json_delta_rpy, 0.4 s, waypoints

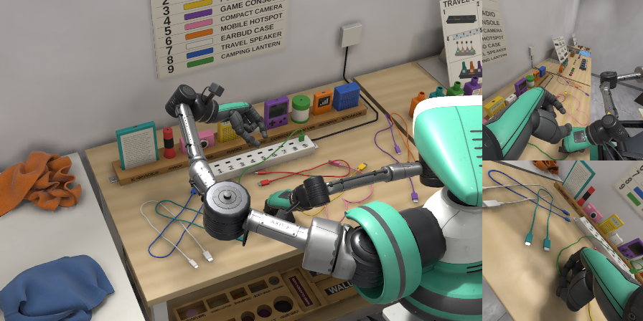R 454 206 -1, 0 0 -100, 94 33 0, 0, tips 17 39 106, 19 52 107, 7 45 63, -10 42 56, -22 41 51. L 521 236 263, -60 -42 -68, -57 82 -1, 11, tips 15 -29 124, 15 -66 125, 6 -44 74, -10 -40 66, -21 -39 59. Base. Camera -598 793 1324, 67 -31 -67, -41 -91 1

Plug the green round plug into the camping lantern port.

{"right": {"position": {"x": -0.1, "y": 0.0, "z": -0.1}, "grip": 0.15, "thumb": {"thumb_x": 0.4, "thumb_y": -14.1, "thumb_z": -1.1}, "index": {"index_x": -1.9, "index_y": 17.4, "index_z": 0.0}, "middle": {"middle_x": 0.0, "middle_y": -1.1, "middle_z": 8.2}, "ring": {"ring_x": 0.2, "ring_y": -1.3, "ring_z": 5.6}, "little": {"little_x": 1.2, "little_y": -2.3, "little_z": 7.5}}, "left": {"position": {"x": 0.0, "y": 0.0, "z": -0.1}, "thumb": {"thumb_x": 0.0, "thumb_y": 0.4, "thumb_z": 0.0}, "index": {"index_x": -0.3, "index_y": -0.4, "index_z": 0.0}, "middle": {"middle_x": -0.1, "middle_y": -0.5, "middle_z": 0.0}, "ring": {"ring_x": 0.0, "ring_y": 0.0, "ring_z": 0.1}, "little": {"little_x": 0.2, "little_y": 0.0, "little_z": 0.1}}, "base": {"forward": 0.1, "left": -0.1, "turn_left": 0.0}}
